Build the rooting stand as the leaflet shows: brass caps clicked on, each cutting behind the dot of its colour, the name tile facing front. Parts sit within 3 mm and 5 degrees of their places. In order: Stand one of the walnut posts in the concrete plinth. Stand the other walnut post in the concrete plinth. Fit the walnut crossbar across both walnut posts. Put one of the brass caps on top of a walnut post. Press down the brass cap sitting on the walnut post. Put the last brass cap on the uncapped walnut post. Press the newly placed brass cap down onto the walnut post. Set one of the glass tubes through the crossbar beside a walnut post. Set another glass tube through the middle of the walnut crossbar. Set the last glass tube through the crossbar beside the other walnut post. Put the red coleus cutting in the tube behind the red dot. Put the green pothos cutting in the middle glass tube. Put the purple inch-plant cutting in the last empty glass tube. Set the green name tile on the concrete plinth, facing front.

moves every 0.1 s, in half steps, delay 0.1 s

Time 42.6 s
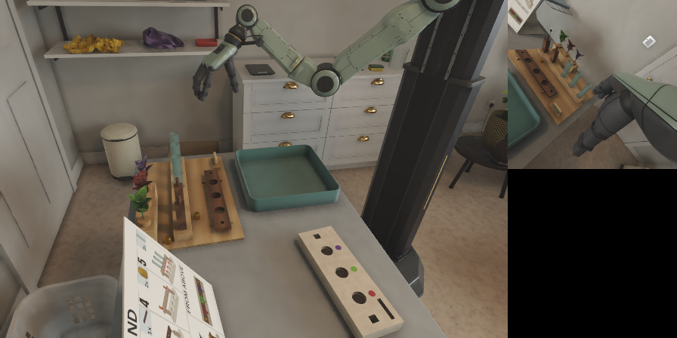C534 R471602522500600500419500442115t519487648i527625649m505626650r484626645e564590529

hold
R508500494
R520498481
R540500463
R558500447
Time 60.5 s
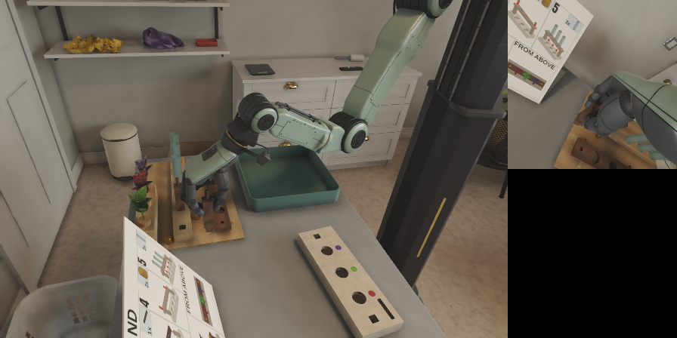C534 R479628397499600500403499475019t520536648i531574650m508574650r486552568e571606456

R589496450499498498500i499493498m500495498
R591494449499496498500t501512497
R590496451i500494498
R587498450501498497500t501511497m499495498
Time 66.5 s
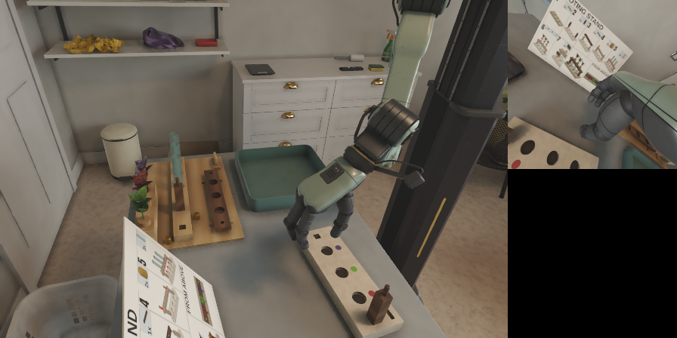C534 R532619372501600500405501470056t520518649i531593650m508594650r487548580e591609449

R414492560
R414494560500504500500
R412496561
R412496561501502502500
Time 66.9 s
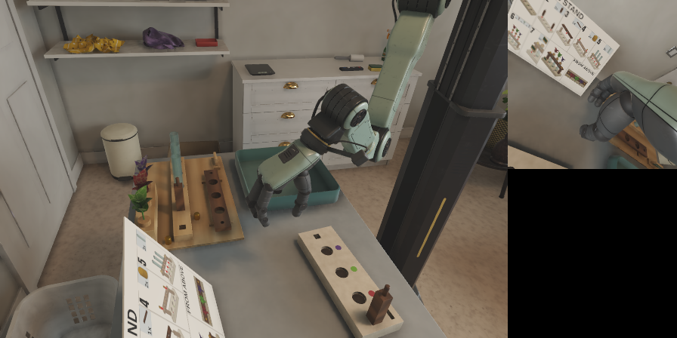C534 R512617386501600500404501472056t520518649i531593650m508594650r487548580e583609453

R414498560501502502500
R414500560501504502500
R414504560
R414504560499502503500
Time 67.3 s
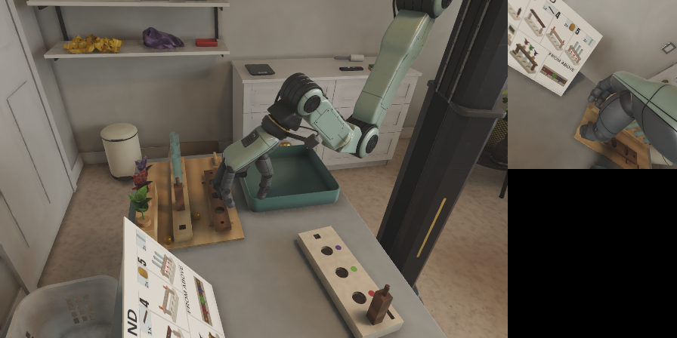C534 R493617400501600501404501473056t520518649i531593650m508594650r487548580e575608457

R414504560499502503500
R415508562
R415512562501504502500
R414514560
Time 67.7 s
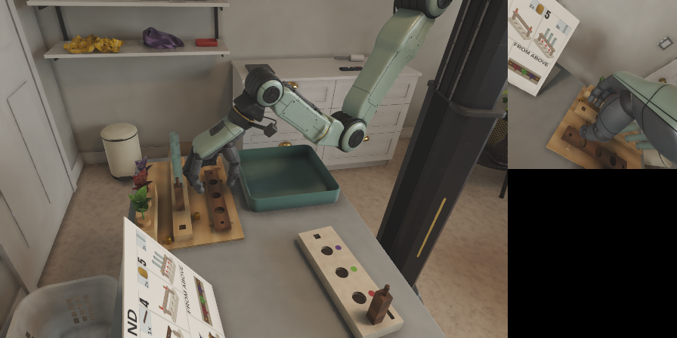C534 R473619414501600500403501475056t520518649i531593650m508594650r487548580e566605462

R415518558
R418524556499502503500
R425532552
R439538543
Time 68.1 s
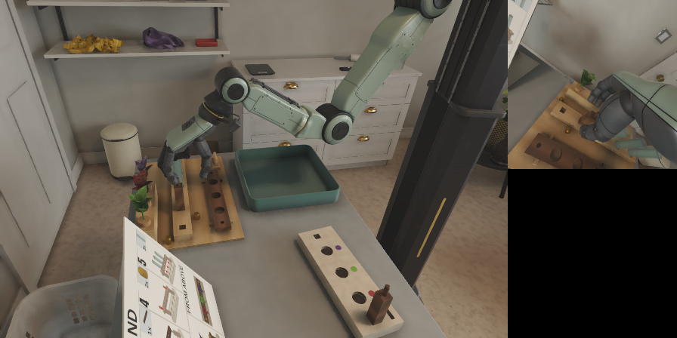C534 R453626428501600500403501476056t520518649i531593650m508594650r487548580e557601466

R461536526
R483530511
R496518502
R502506499
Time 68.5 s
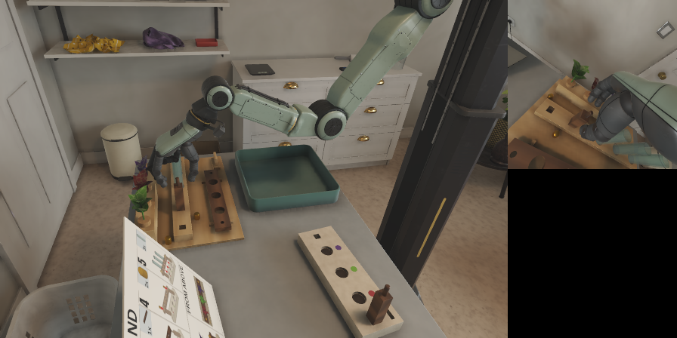C534 R450631431500600500403500476056t520518649i531593650m508594650r487548580e555601468

R502502499500502500500
R500500500
hold
hold
R502512499t500504500i500496500m500497500
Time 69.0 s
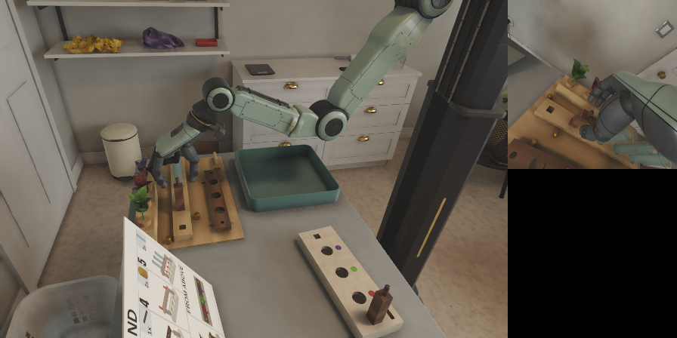C534 R450631431500600500403500477056t520518649i531593650m508594650r487548580e555601468

R503526501t500507500i500493500m500493500
R501538502t500510500i500490500m500490500
R500544500499500503500t500511500i499489500m500489500
R500536500t500510500i499489500m500489500
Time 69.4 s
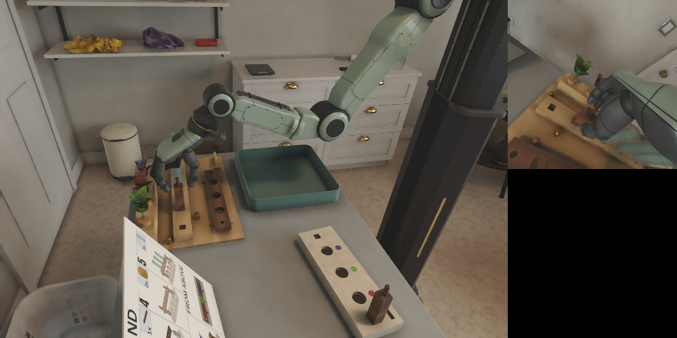C534 R450638431500600500403500477040t520526649i531585650m508586650r487548580e557602469

R500524500500500500500t500510500i500494500m500489500
R500510500t500505500i500494500m500495500
Rt500504500i500496500m500496500
Rt500503499i500497499m500498499
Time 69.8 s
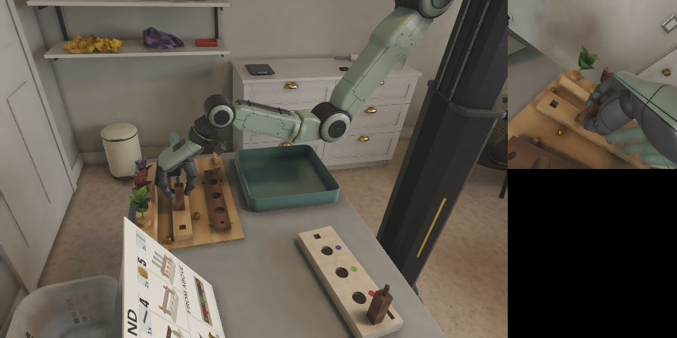C534 R450642431500600500403500477022t520535649i531576650m508576650r487548580e558603469

Rt501513496i499494498m500493497r500500497
Rt502521493i499491497m500490496r500500496
Rt501519494i499492497m500492496
R500500500i499491498m499491497r500500496
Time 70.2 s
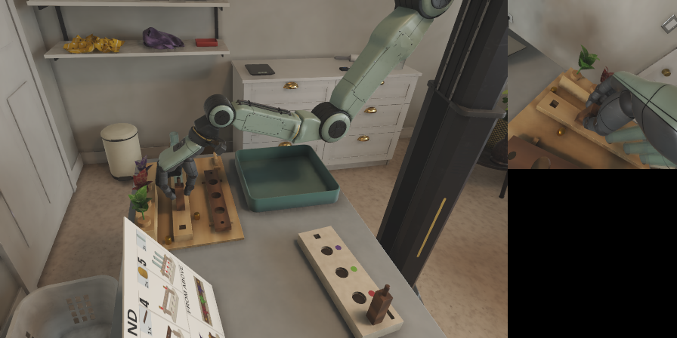C534 R450642431500600500403500477019t520537648i531575650m508574649r487548576e558603469

Rt501517495
R500498500r500500497
R500488500t501516495r500501497
R501476502t501515496i499492497m500492497r500501497
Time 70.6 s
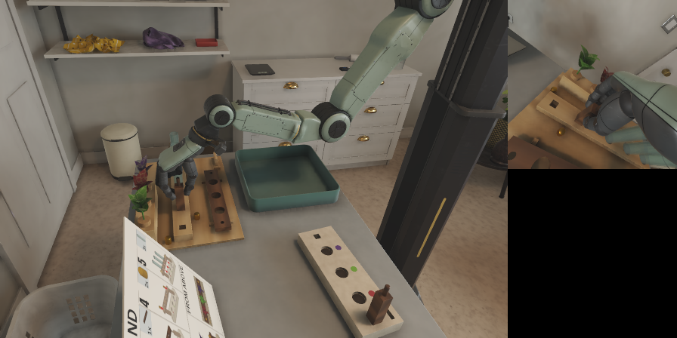C534 R450642431500600500403500477019t520537648i531575650m508574650r487548573e558603469

R501466502t501513496i499493497r500501497
R504462498i499494498m500493498r500501497
R518464496t501512497
R538468490t501513496m500493497r500501498
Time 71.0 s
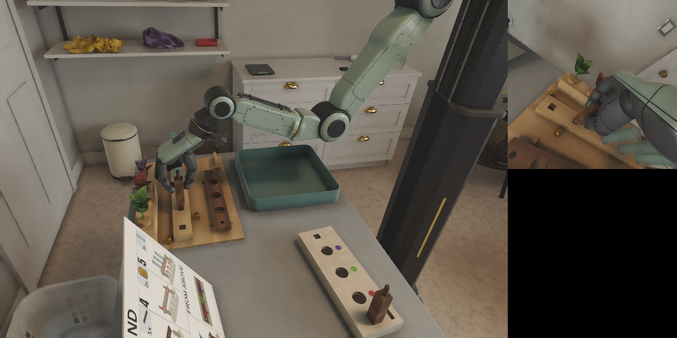C534 R451634430500600500403500477019t520536648i531575650m508574650r486550569e558602469

R567476483502498499500
R593482476501496497500
R603490474501496497500
R603494474501496497500t501515496i499493498r500501500
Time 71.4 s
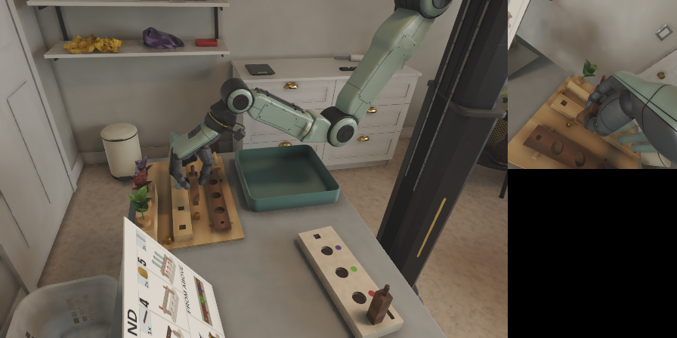C534 R470629425500600500403500475019t520536648i531575650m509574650r486551568e570608469

R603498474501496497500
R601502475501496497500m499492497
R603502474501494497500t502515496
R603502474500494496500
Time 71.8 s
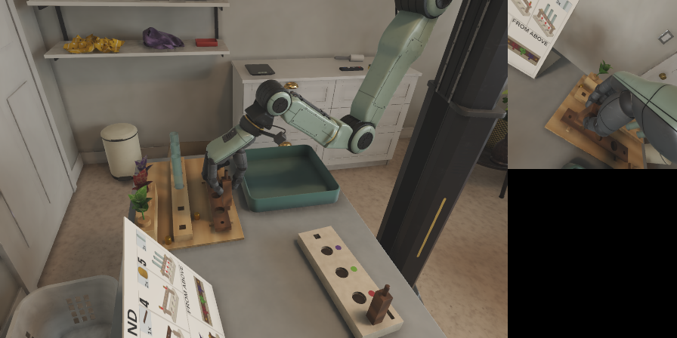C534 R493629420500600501404500472019t520536648i531575650m508574650r486552568e584614471

R603504474500496496500
R603506474501496497500
R603506474501496497500
R603508474501496497500
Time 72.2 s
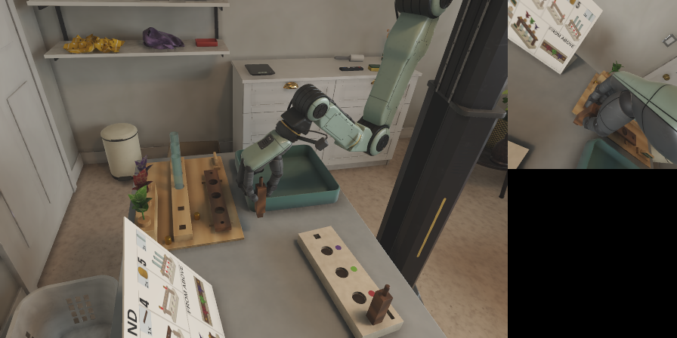C534 R513630414501600501405501470019t520536648i531575650m508574650r486552568e597617475

R603508474501496497500
R601510475500496496500
R595512476500496496500
R585512478501496497500
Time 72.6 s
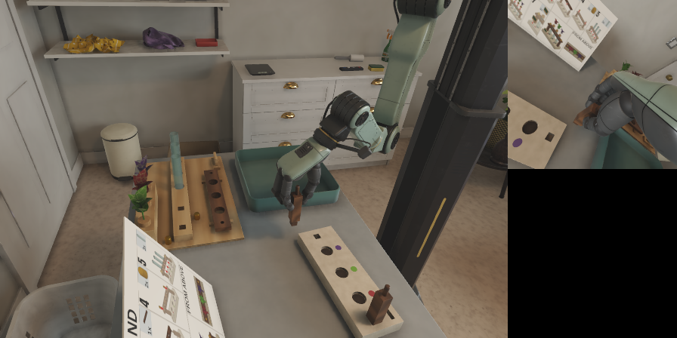C534 R538632408502600501406502467019t520536648i531575650m508574650r486552568e606618482

R559512484
R533510490
R514508497
hold
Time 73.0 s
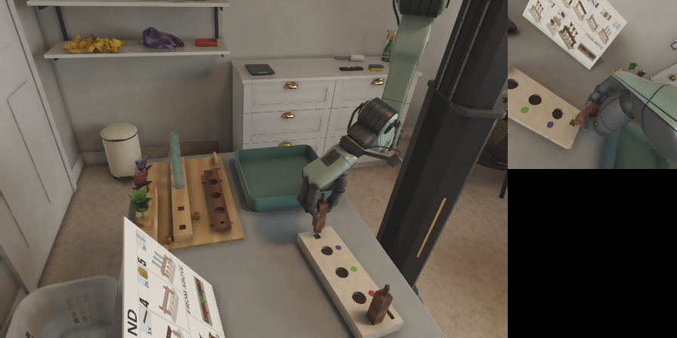C534 R547634406502600502406502466019t520536648i531575650m508574650r486552568e609618485

hold
hold
hold
R502502499498500501500
R502506499497500504500
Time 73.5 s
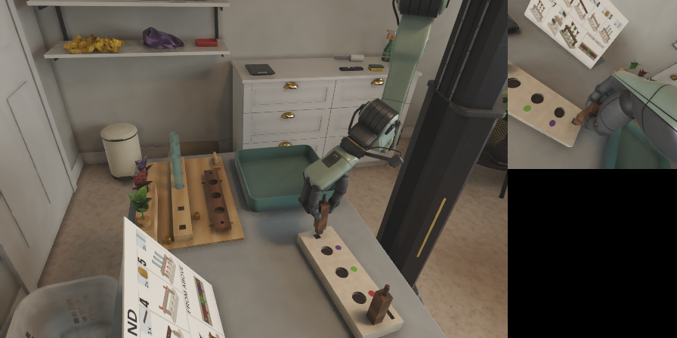C534 R547634405502600501406503466019t520536648i531575650m508574650r486552568e609618485

R502512499
R502516499
R500516500498498501500
R501514502
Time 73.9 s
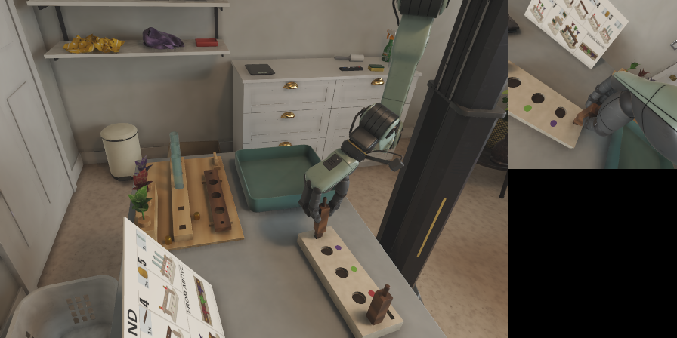C534 R547637405501600500406501465019t520536648i531575650m508574650r486552568e610618487

R501508502
R500508500
hold
hold
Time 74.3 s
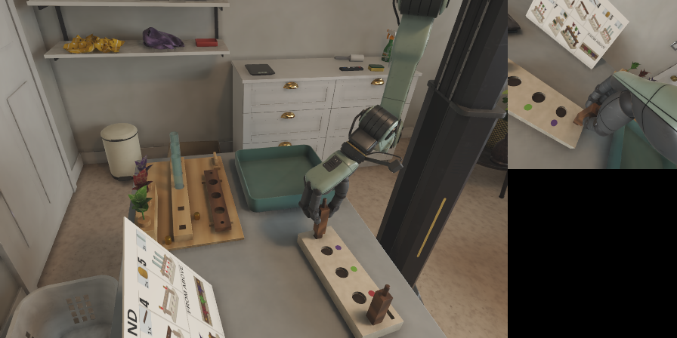C534 R547637405500600499406500465019t520536648i531575650m508574650r486552568e611618488

hold
R500500500
R500492500
hold
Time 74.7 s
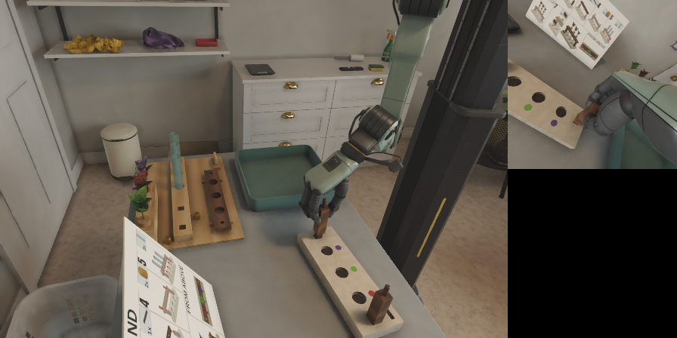C534 R547637405501600500406501465019t520536648i531575650m508574650r486552568e610618488

R500496500
hold
hold
hold
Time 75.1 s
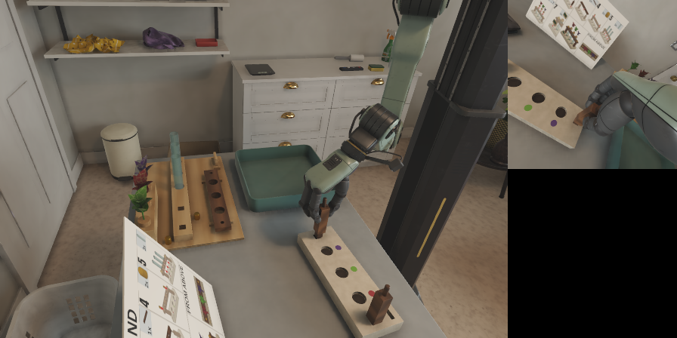C534 R547636405501600500406500465019t520536648i531575650m508574650r486552568e610618487

R498500501501500497500t500515496
R496502502
R496508502501502497500
R500512500
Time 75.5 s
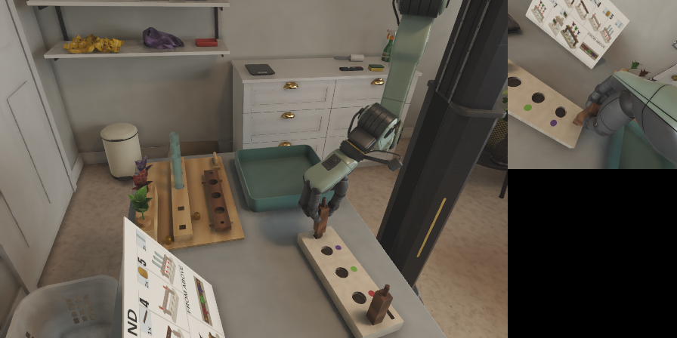C534 R547637405502600500406502465019t520536648i531575650m508574650r486552568e610618487

R500508500
hold
hold
R501498502
